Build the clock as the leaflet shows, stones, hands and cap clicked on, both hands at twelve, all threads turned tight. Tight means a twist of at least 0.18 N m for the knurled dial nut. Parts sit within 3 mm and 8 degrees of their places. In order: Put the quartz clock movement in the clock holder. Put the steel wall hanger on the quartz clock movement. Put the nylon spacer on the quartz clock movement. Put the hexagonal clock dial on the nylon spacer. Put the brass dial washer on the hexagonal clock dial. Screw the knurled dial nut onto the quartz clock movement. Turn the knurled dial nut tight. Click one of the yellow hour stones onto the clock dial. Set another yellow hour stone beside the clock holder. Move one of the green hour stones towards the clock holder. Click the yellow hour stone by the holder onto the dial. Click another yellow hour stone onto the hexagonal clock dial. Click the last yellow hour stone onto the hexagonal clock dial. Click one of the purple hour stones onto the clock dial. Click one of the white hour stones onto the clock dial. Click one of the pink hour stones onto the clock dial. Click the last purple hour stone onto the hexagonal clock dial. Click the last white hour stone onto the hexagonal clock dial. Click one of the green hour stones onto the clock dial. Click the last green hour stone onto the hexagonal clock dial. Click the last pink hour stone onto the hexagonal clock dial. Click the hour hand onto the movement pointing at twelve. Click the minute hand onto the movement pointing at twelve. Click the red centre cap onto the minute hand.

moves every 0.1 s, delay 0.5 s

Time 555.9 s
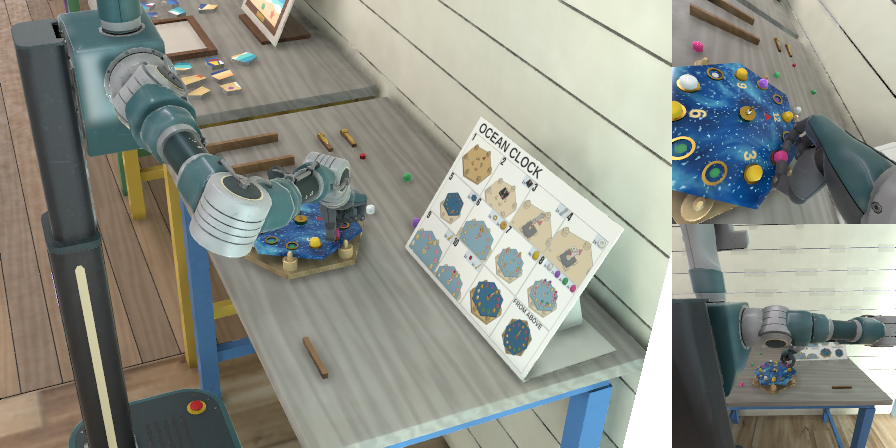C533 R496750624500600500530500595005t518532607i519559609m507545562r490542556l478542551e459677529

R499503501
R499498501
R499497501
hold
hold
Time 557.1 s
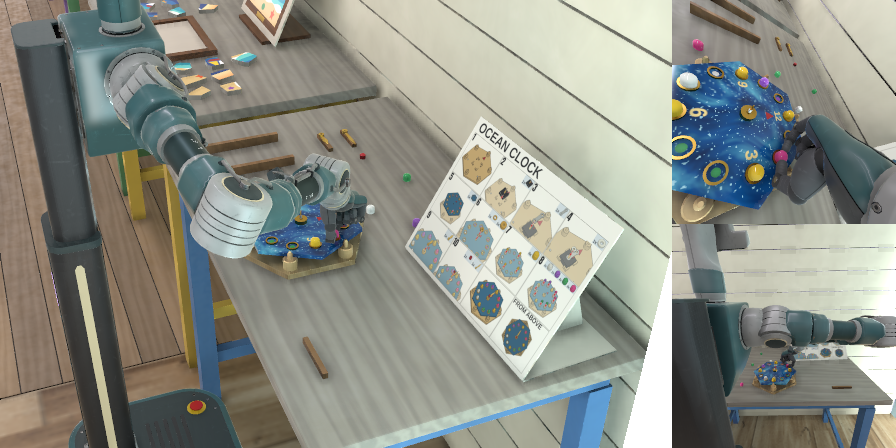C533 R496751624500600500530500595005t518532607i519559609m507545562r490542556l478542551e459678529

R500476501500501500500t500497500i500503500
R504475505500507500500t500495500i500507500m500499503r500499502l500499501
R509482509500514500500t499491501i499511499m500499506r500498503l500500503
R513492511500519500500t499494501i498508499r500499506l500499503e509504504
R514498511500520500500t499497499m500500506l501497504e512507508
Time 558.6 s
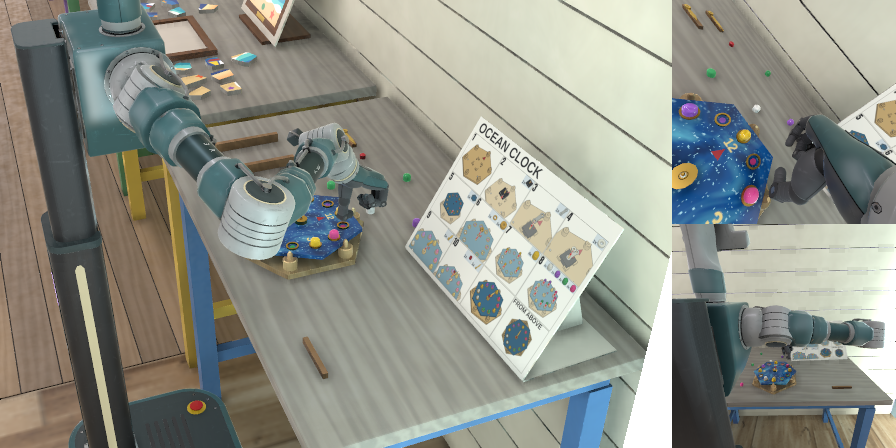C533 R509743632499600500578500562021t517522606i517572608m507543574r490540565l478539559e469684537

R513502511500520499500
R513502511500520500500e517512524
R514502511500520500500e517511526
R515502510499520499500e516511527
R514502510499520499500
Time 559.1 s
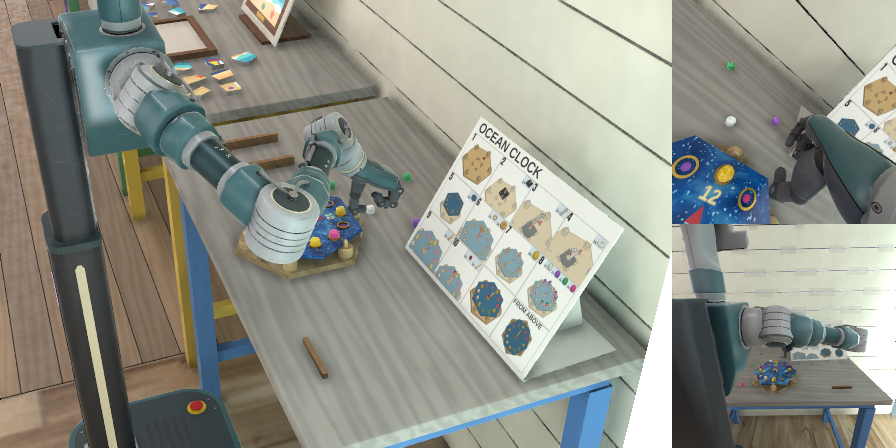C533 R517744637500600500595500530021t517522606i517572608m507543574r490540566l478539560e478693547

R513502510499520500500
R513502510500521500500
R514502510500521500500
R514502511500520499500
R514502511499520499500
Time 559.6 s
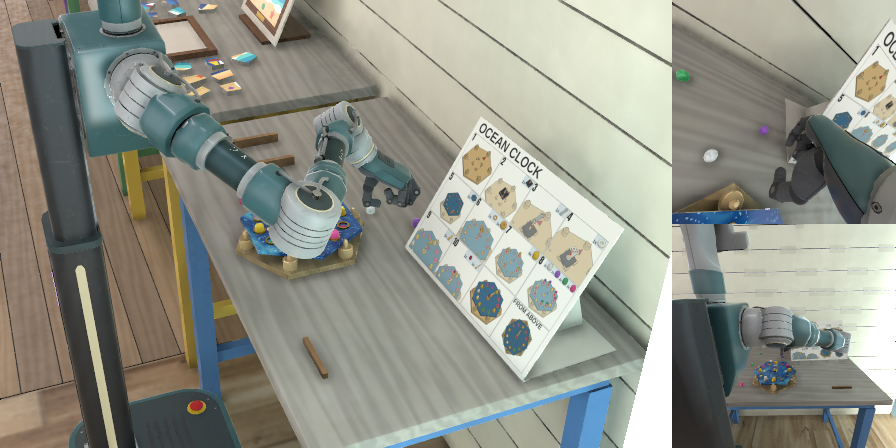C533 R525746642500600500600500496021t517522606i517572608m507543574r490540566l478539560e486699560

R513502510499520499500
R513503510500520500500e508504529
R511508508500516500500
R508513506500512500500
R503511503
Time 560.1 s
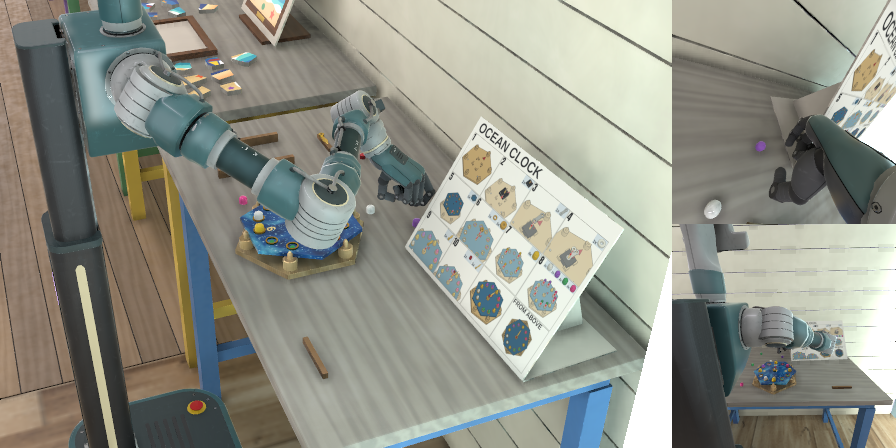C533 R532747647500600500592500461021t517522606i517572608m507543574r490540566l478539560e491705575

R500504501500503499500
hold
hold
hold
hold
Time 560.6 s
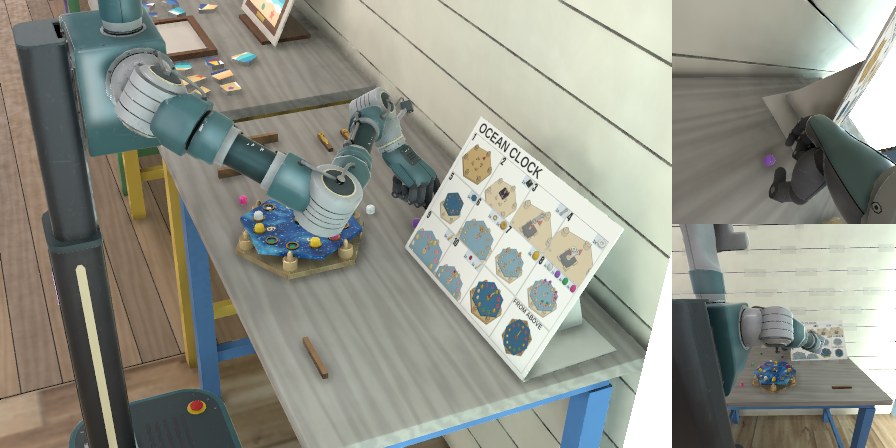C533 R538751650499600500580501439021t517522606i517572608m507543574r490540566l478539560e493708586

hold
R499506499t500505500i500494499
R500513498
R500519498
R500519499t501502500i501495500
R499516499
R499511500t501502500i501495500
R498506500t500503500i500495500
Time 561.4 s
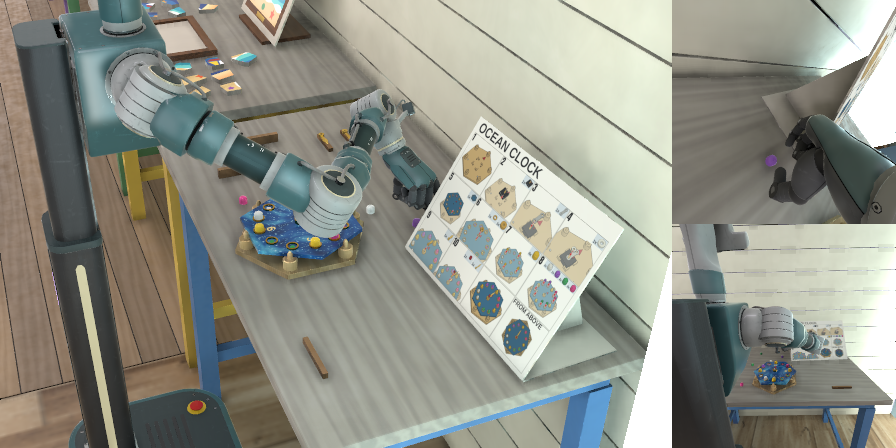C533 R538753650500600500579500439017t517524606i517569608m507543574r490540566l478539560e492709586

Rt500504500i500495500
Rt500504500i500495500
Rt500500499i500499499
Rt500503498i501496498m500500499r500500498l501500498
Rt501507496i502493495m500500497r500500497
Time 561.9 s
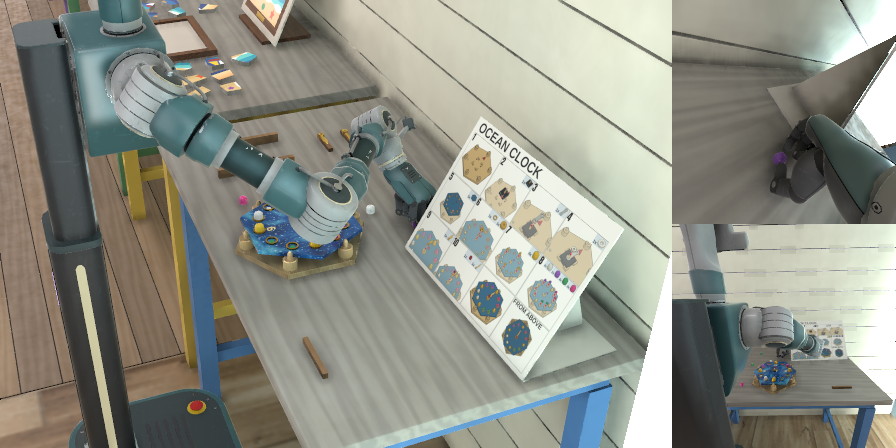C533 R538761649500600500579500439009t518528606i518562608m507543574r490540566l478539560e490711586

R499500501t500506498i501494497l501500497
Rm500500497r500500497l501500497
Ri501493496m500500497r500500497
R499499500t501505497i502492496m500500497r500500497l500500498
R499491500t501506496i502491495m500500497r500500497l500500498
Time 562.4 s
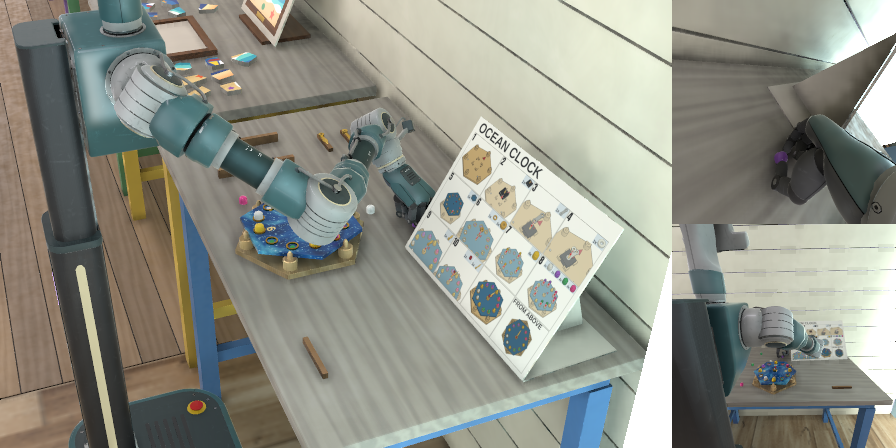C533 R538761649500600500579500439005t518531606i519559608m507543573r490540564l479539558e490711586

R498481500500499500500
R490472502500495500500m500500497r500501498l500501498e505487493
R481470503500490500500
R472478504500486500500
R468489503499483500500m500501498r500501498l500501498
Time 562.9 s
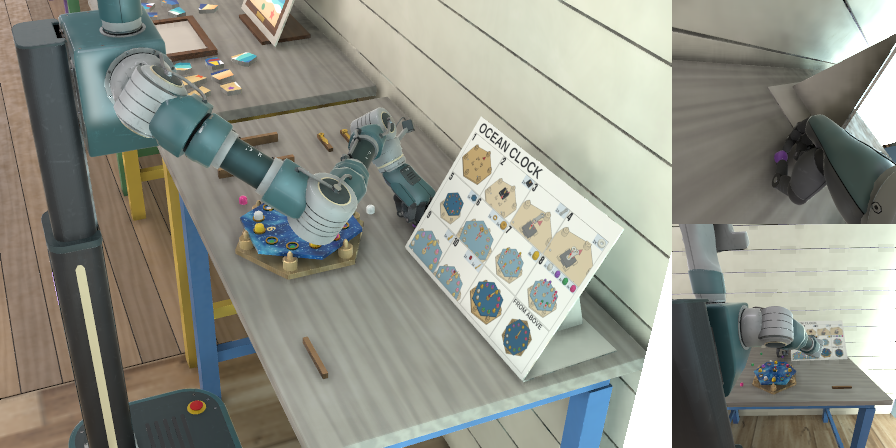C533 R538760649500600500579500439004t518532606i519560608m507543568r490540560l479539555e491711586

R465496504499481501500
R465496504500481501500
R465496504500481500500m500501499r499501499l500501499
R465496504500481500500
R465497505500481500500e496496486
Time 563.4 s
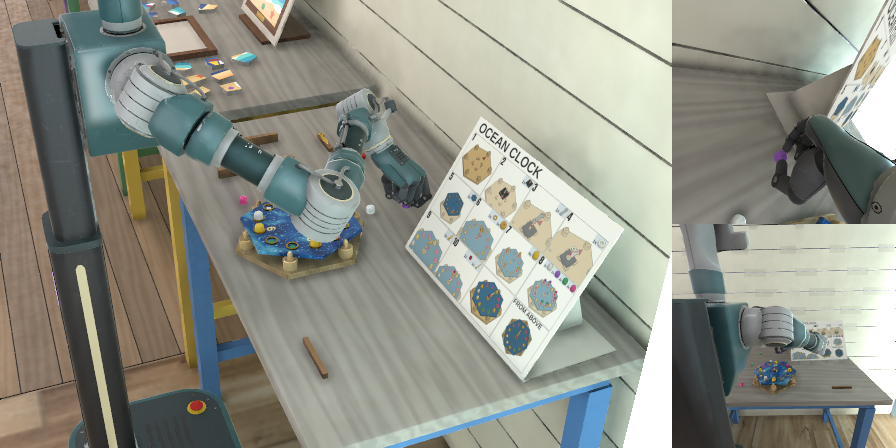C533 R529749650500600500589500454005t518532606i519560608m507544564r490541558l478540552e491707580

R465497505500482501500e497495487
R465496504500482501500
R465496504500482501500
R467497504500482500500
R470500504500484500500
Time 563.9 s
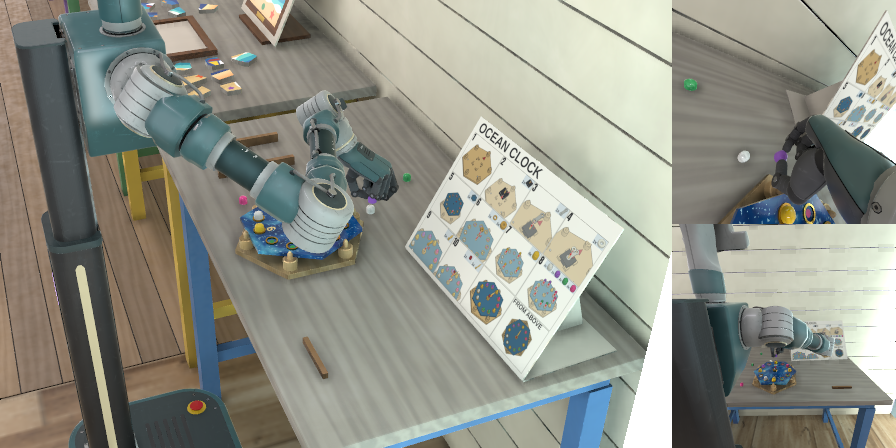C533 R511747652501600500599499485005t518532606i519560608m507545563r490542556l478542551e489706572

R479505502500489500500
R488510501500494500500
R495508501
R498504501
hold
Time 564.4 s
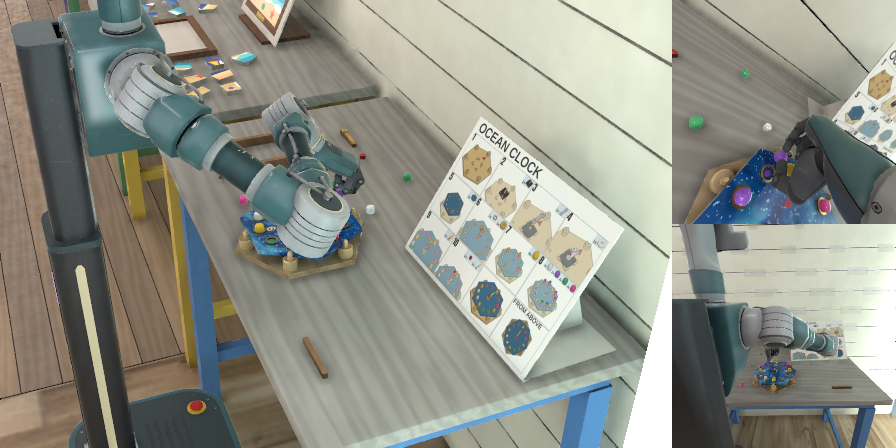C533 R495746653500600500599500516005t518532606i519560608m507545563r490542556l478542551e487706568

hold
hold
hold
hold
R499500499
R499501497
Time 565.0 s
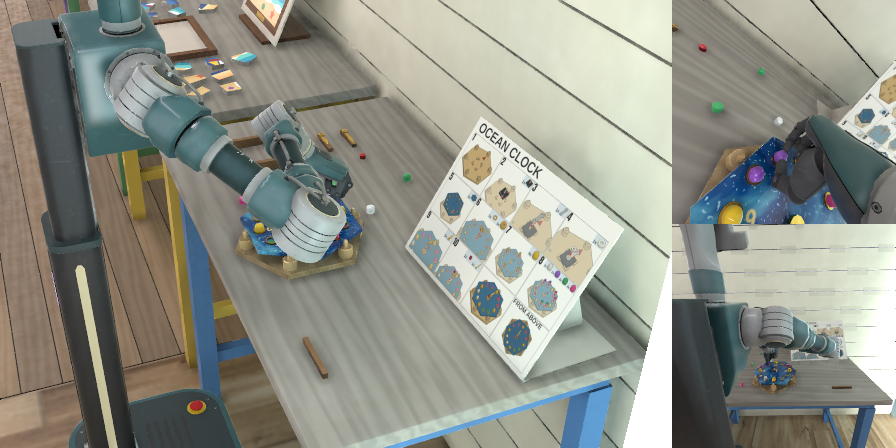C533 R492749653500600500598500521005t518532606i519560608m507545563r490542556l478542551e485707567

R499502497
R499504499
R499505500
R499507501
R499509500
R499511500
R499511500t499505498r500501500
R499509500t500506497
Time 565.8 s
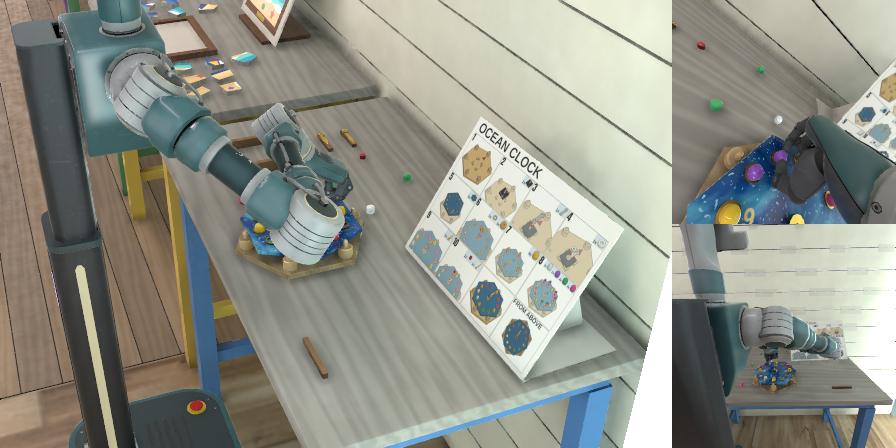C533 R493750652501600500598499521005t518532606i519560608m507545563r490542556l478542551e485707565

R500504500
R499499500e502495499
R499498500
hold
hold
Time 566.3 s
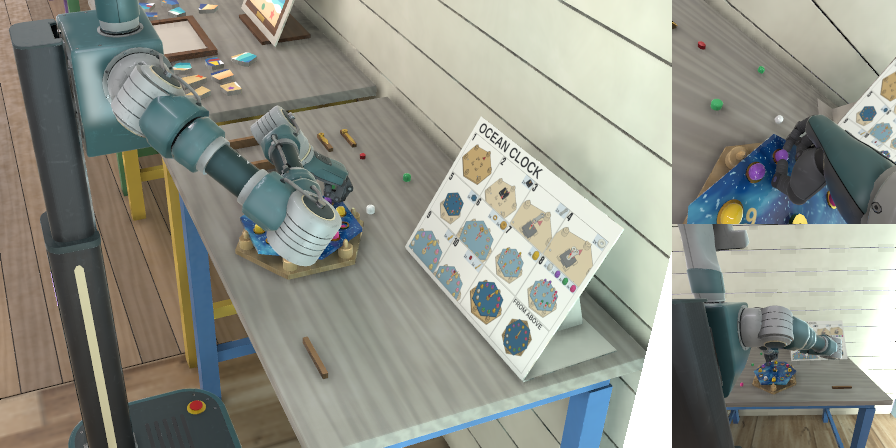C533 R492751652501600501598499521005t518533605i519561607m507545563r490543556l478542551e484707565

R499499501t500505498i501493496
Rt500502499i500497499
Rt500499500i500501500
R499497501t500498500
R500489501500499500500t500497501i500502500
R501481502500496500500t500497500i500503500
R506484503500490500500t499493501i499508500m500499505r500499502l500499501
R511493506500485500500t499492501i499510500m500498507r500498506l501498505
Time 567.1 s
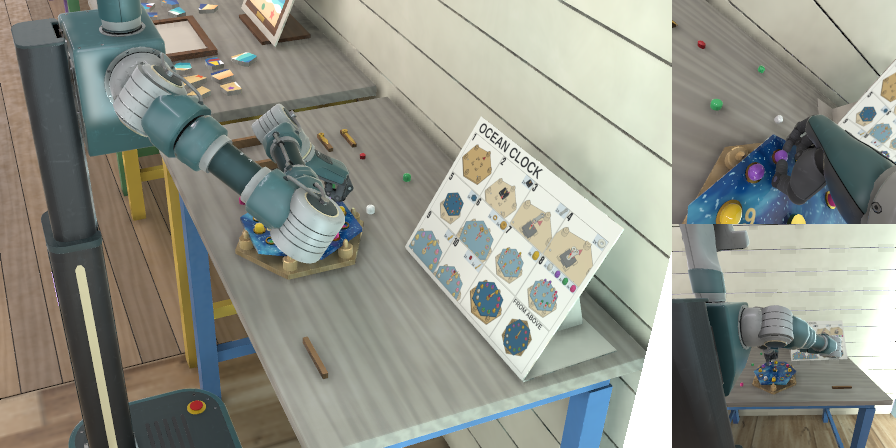C533 R492750652500600500598500521005t518532606i518560608m507545563r490543556l478542551e485706566

R514500507500482500500m500498507r500499505l501499504
R515501507500481500500t499497499i499504500m500500506r500499503l501499506
R514501507500480500500m500500504r500498503
R514502507500480500500m499501503r500498503l500499504
R514502507501480500500r500499503l500500502
